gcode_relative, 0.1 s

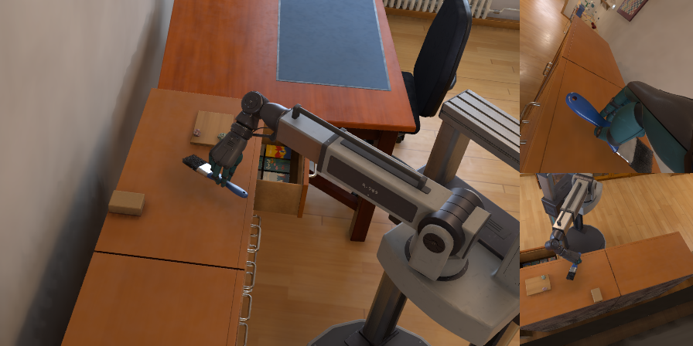R 302 -550 77, 17 -1 -99, 94 29 16, 17, tips 15 27 124, 20 58 122, 4 60 122, -8 29 71, -17 31 62. Camera 1129 422 1360, -50 -51 -70, -76 64 9

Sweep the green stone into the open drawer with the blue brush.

G91 G1 X1.9 Y-2.0 Z2.7 A1.6 B-2.3 C-2.7 S2.1
